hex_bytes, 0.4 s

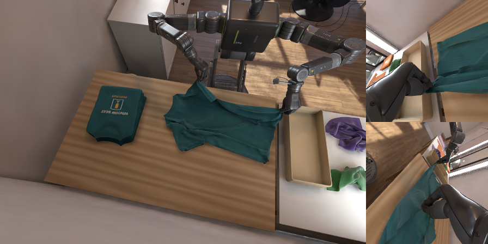R 85 884 664, -9 93 -35, 96 -1 -27, 0, tips 14 44 124, 22 49 125, 7 53 127, -13 47 122, -28 49 109. L 549 950 485, 1 100 0, -8 0 100, 0, tips 12 -50 122, 22 -47 124, 1 -51 127, -13 -47 122, -28 -49 110. Base. Camera 1070, -1 92 40, 100 1 0

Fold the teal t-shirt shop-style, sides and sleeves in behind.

9067EA7F583B89B86CFFF8008008008008008008008008008008008008008008007CC89B8777F681689FFFF800800800800800800800800800800800800800800800800800800
